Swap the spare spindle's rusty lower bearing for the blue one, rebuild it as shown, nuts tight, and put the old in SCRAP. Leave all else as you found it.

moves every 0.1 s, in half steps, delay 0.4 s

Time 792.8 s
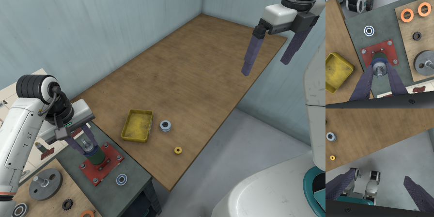C551 R569590358500600500595500531128e635536323 L428631317500600500429500429035e426580244

L498500500500394500500
L498500500500394500500
L500500500500394500500
L500500500500402500500
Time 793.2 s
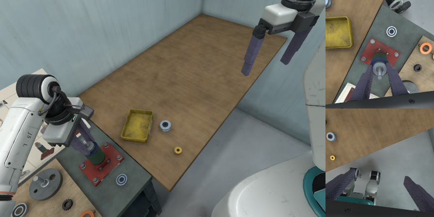C551 R569590358500600500595500531128e635536323 L428631317500600500503500400035e426579244

L500500500500440500500
L500500500500480500500e502492498
hold
hold
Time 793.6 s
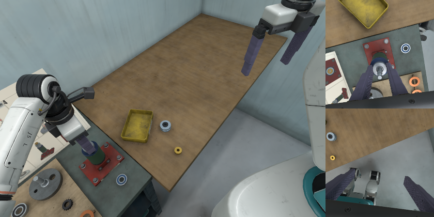C551 R569590358500600500595500531128e635536323 L428631317500600500574500433035e426579244

L500500500500500500511
hold
hold
hold
